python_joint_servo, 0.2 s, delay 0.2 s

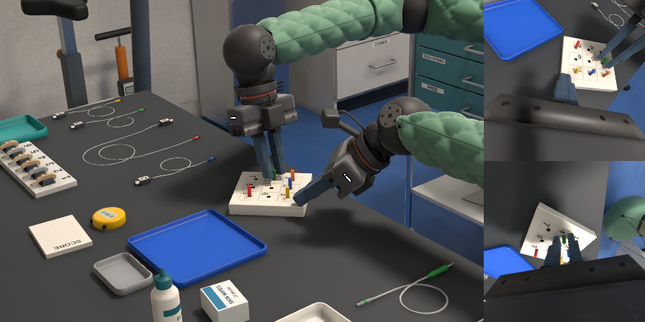R joints -40 91 44 100 105 -89 -72, 622 -685 839, 3 26 -97, -99 12 0, 15. L joints 87 -16 -91 81 -131 53 -127, 656 -580 835, 42 -65 -64, -84 -55 0, 0. Torso joints 453. Camera 1460 252 1437, -58 -70 -42, -75 65 -6
right.servo_j([-0.694, 1.586, 0.770, 1.737, 1.838, -1.561, -1.264])
right.gripper.move(0.015)
left.servo_j([1.527, -0.273, -1.583, 1.409, -2.284, 0.924, -2.219])
left.gripper.move(0.000)
torso.move(0.453)

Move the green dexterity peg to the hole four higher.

right.servo_j([-0.695, 1.591, 0.767, 1.734, 1.841, -1.558, -1.265])
left.servo_j([1.525, -0.275, -1.587, 1.403, -2.276, 0.925, -2.226])
